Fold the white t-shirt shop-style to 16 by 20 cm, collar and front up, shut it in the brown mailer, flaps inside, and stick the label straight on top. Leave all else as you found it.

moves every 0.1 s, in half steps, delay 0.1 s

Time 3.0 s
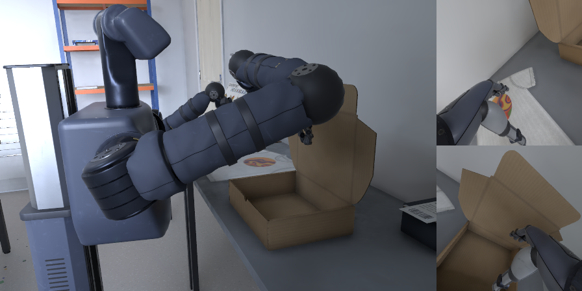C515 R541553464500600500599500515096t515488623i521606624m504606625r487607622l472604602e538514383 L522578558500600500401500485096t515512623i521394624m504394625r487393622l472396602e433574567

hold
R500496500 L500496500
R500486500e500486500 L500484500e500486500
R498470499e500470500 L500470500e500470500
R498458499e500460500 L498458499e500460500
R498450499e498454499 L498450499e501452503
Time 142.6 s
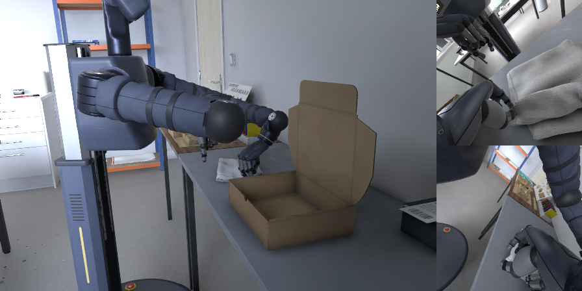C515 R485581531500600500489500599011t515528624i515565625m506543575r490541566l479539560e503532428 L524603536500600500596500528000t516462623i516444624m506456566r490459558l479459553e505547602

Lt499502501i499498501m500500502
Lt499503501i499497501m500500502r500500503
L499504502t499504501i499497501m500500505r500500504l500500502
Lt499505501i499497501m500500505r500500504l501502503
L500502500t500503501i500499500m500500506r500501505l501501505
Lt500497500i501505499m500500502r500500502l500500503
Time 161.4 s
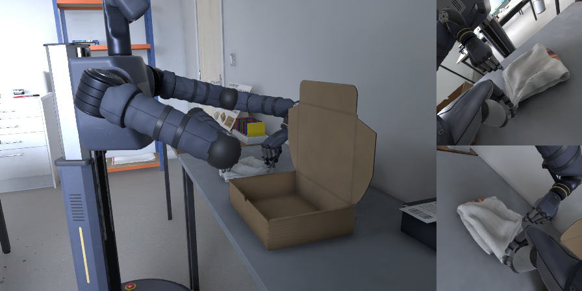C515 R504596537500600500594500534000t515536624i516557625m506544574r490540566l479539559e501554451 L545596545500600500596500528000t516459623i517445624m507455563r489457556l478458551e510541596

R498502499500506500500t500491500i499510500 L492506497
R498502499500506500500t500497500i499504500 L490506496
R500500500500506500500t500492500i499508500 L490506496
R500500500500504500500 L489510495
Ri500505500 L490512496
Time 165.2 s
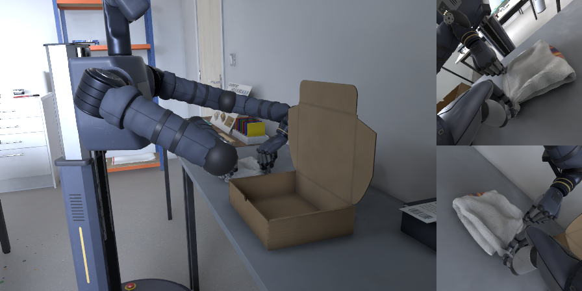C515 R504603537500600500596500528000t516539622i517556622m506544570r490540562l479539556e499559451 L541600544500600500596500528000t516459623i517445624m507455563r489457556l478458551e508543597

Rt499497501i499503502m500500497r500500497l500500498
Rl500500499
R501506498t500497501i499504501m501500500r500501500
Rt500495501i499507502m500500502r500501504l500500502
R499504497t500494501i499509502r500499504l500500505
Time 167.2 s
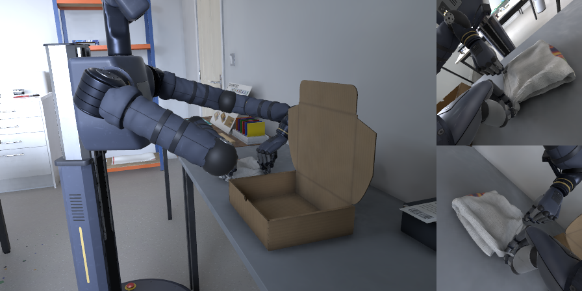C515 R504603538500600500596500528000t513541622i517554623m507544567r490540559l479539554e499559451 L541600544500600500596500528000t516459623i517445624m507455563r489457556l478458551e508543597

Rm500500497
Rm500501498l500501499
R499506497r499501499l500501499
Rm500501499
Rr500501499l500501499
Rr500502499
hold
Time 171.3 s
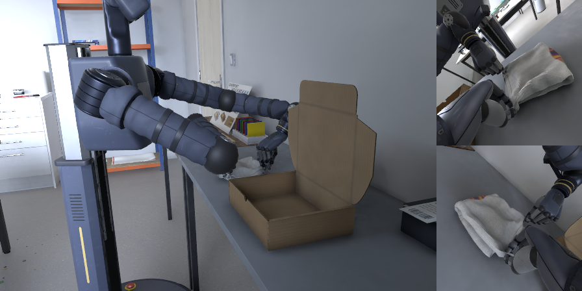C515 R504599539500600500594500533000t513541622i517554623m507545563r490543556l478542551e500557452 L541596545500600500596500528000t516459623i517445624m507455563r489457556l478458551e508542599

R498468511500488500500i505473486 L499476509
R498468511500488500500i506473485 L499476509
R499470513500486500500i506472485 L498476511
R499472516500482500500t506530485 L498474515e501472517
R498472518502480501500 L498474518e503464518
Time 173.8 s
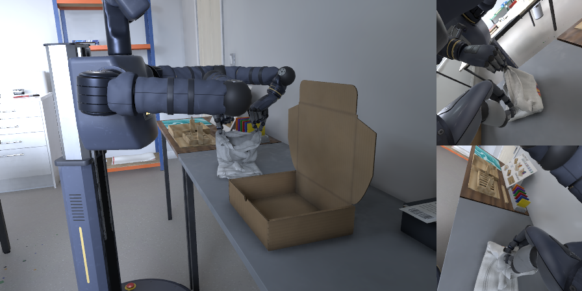C515 R499566569499600500527500596000t513541623i516554624m507545563r490543556l478542551e509522467 L537566574500600500596500528000t516459623i517445624m507455563r489457556l478458551e499517622

R493490529500480500500 L493490529e489486514
R494492532500482500500 L495492530e485492516
R494494532500482500500 L497494531
R494494532501482498500 L495496530
R492494531503482499500e495484530 L494496532
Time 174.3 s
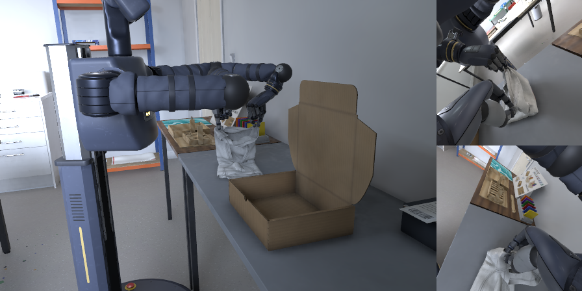C515 R498564578500600500509500600000t513541623i516554624m507545563r490543556l478542551e508521475 L536564583500600499596500528000t516459623i517445624m507455563r489457556l478458551e495514627

R492494531502482501500e493476529 L492494531e486490515
R494494532500482500500e491488532 L495494530e484478514
R494496532500482500500e491500532 L496496528
R496496526500484500500 L494496525
R496496517500488500500 L495496518
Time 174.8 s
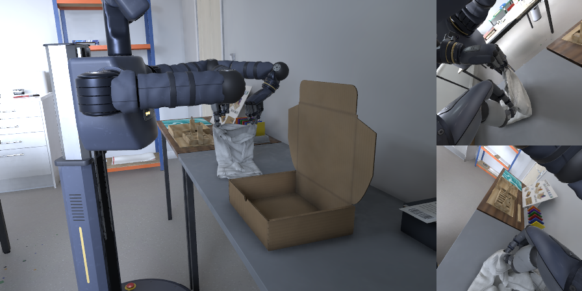C515 R496563587500600500492500600000t513541623i516554624m507545563r490543556l478542551e506519483 L534563591500600499596500528000t516459623i517445624m507455563r489457556l478458551e491512631

R497498508 L499498509
hold
hold
hold
hold
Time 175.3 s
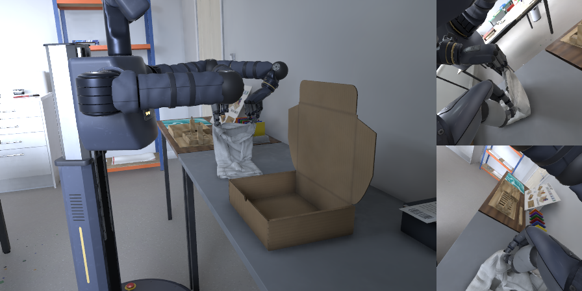C515 R496563588500600500490500599000t513541623i516554624m507545563r490543556l478542551e506519485 L534563592500600500596500528000t516459623i517445624m507455563r489457556l478458551e491512631

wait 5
R501500498 L499500497 B500500501
R500500496 L500500496 B501500504
R499500494500502500500 L500500493 B502500509
R500500496 L501500491500502500500 B503500513
R502500494500502500500 L500500488500504500500 B503500516
R502500489500504500500 L504500483500504500500 B504500518
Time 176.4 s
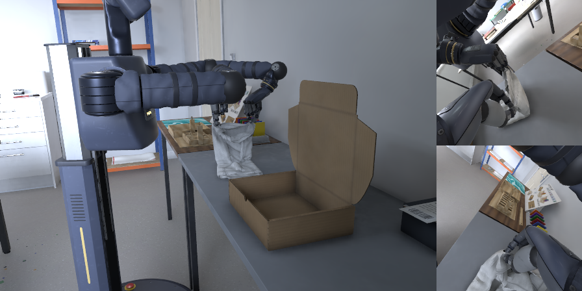C515 R495563589500600500488500599000t513541623i516554624m507545563r490543556l478542551e509519487 L533563594500600500595500530000t516459623i517445624m507455563r489457556l478458551e489512633

R504498483500506500500 L505498477500506500500 B504500520
R507498481500506500500 L508498472500506500500 B504500520
R508500479500506500500 L509500470500506500500 B505500521
R511500479500508500500 L512500470500508500500 B505500520
R510500480500508500500 L514500471500508500500 B504500519
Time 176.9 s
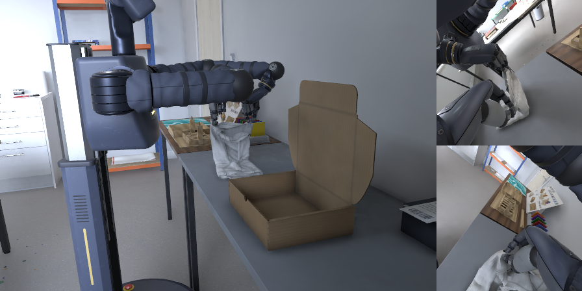C515 R493563590500600500486500599000t513541623i516554624m507545563r490543556l478542551e515518489 L531563596500600500595500532000t516459623i517445624m507455563r489457556l478458551e487512634

R510500480500508500500 L512500470500508500500 B503500517
R510500480500506500500 L511498471500506500500 B503500514
R512498481500506500500 L512498474500506500500e516490482 B503500511
R510500485 L512500477500506500500e515494484 B502500507
R510500488500504500500 L509500482e513498487
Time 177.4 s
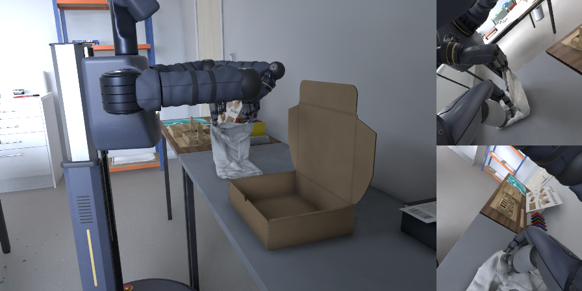C515 R494563590500600500487500599000t513541623i516554624m507545563r490543556l478542551e520518488 L532563595500600500595500530000t516459623i517445624m507455563r489457556l478458551e488511632

R506500490500504500500 L508500484500504500500 B500500501
R505498492 L507498485 B500500502
R504498493500502500500 L504498490 B501500503
R502500494 L502500494498502499500 B501500505
R500500496500502500500 L503500492 B501500507
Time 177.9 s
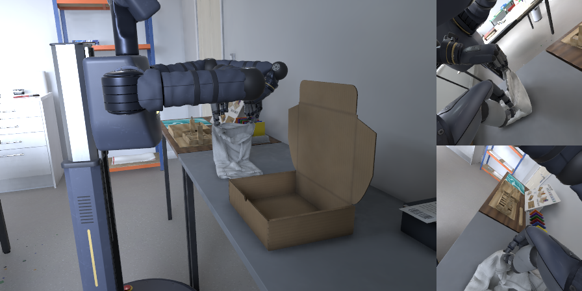C515 R496563588500600500489500599000t513541623i516554624m507545563r490543556l478542551e521517487 L533563592500600500596500529000t516459623i517445624m507455563r489457556l478458551e490511631

R500500496 L501500491500502500500 B502500509
R500500493500502500500 L502500489 B502500510
R504500490500504500500 L504500486500504500500 B502500512
R505500489500504500500 L505500484 B503500513
R504500486500504500500 L505500482501504498500 B503500514
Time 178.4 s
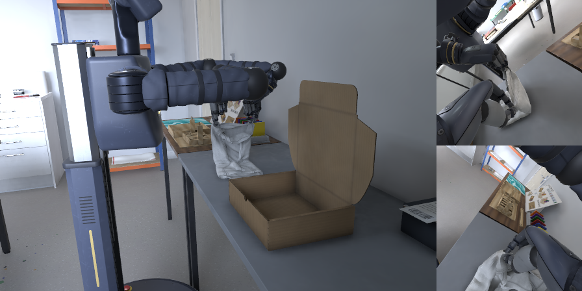C515 R495563589500600500488500599000t513541623i516554624m507545563r490543556l478542551e524517489 L532563594500600499595500530000t516459623i517445624m507455563r489457556l478458551e488511632

R507500485500504500500 L507500478500506500500 B503500514
R507498485500506500500 L507500478500506500500 B504500515
R506498483500506500500 L508500477500506500500 B504500516
R508500484498506499500 L509500475500506500500 B503500517
R508500484497506501500e504488486 L509500475500506500500 B503500517
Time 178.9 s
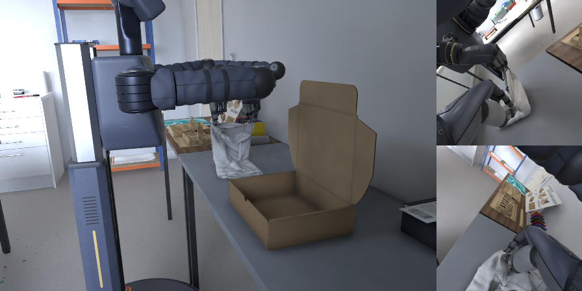C515 R494563589500600500487500599000t513541623i516554624m507545563r490543556l478542551e529517492 L532563595500600499595500530000t516459623i517445624m507455563r489457556l478458551e487512632

R507500481500506500500 L509498475500506500500e517494480 B504500517
R508500479500506500500 L510498473500506500500 B504500517
R510500480500506500500 L511500471500506500500 B504500517
R511500483500506500500 L511500471500506500500 B504500517
R509500482500506500500 L510500473500506500500 B504500517
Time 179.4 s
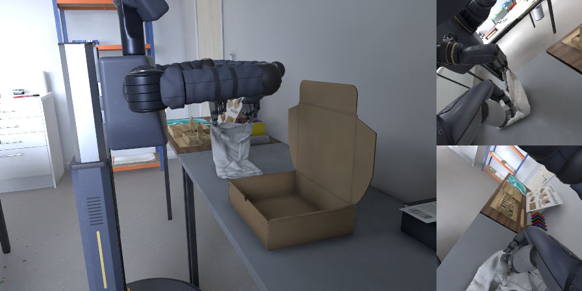C515 R494563590500600500486500599000t513541623i516554624m507545563r490543556l478542551e535515494 L532563595500600500595500531000t516459623i517445624m507455563r489457556l478458551e487511631

R509500482500506500500 L510500473500508500500 B503500516
R509500482500506500500 L510500473500508500500 B503500515
R509500482500506500500 L510498473500506500500 B503500514
R509500482500506500500 L511500476501504498500 B503500513
R510500485500506500500 L511500479501506498500e513494483 B503500511
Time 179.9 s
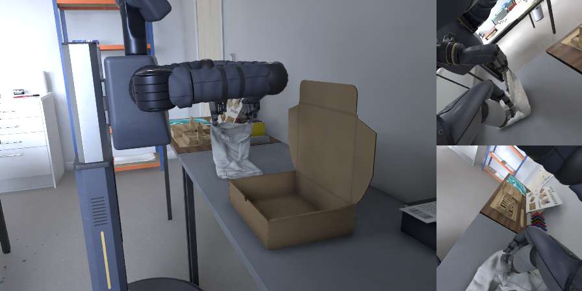C515 R494563589500600500486500599000t513541623i516554624m507545563r490543556l478542551e539515496 L532563595500600500595500531000t516459623i517445624m507455563r489457556l478458551e486512630

R509498486500506500500 L510500480500506500500e515490481 B502500510
R506498487500504500500 L508498479500504500500e512496484 B502500509
R505500489500504500500 L506500483500504500500 B502500508
R505500492 L506500487 B501500506
R505500492499502502500 L506500490500502500500 B501500504
